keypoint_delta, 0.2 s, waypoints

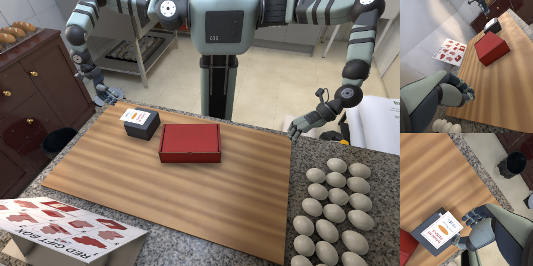R -377 601 737, 78 56 -27, -53 83 18, 40, tips 12 12 105, 18 65 106, 3 64 105, -11 67 103. L 303 586 502, -16 99 2, 93 15 33, 0, tips 12 -37 104, 18 -45 105, 3 -41 105, -10 -42 102. Base. Camera 1514, -2 75 67, 100 2 0

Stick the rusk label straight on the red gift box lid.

R482531506505487498503499499t500497500i500503499m500505500r500502500 L500500500t500496499i500503499m500502499r500500500 B500500500
